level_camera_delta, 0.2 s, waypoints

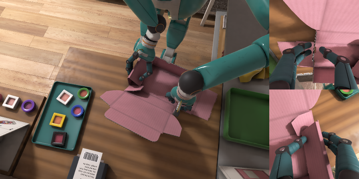R 0 767 399, -32 82 -46, -79 4 62, 40, tips 0 -29 145, 12 27 147, -12 28 147. L 171 757 259, 4 100 6, -89 1 46, 20, tips 0 23 145, 12 -15 147, -12 -14 147. Base. Camera 817, -1 92 39, 100 1 0

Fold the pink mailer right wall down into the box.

R500500500500500500498t500501501i500500500m500499500 L500500500500500500490t500495500i500505500m500506500 B500500500
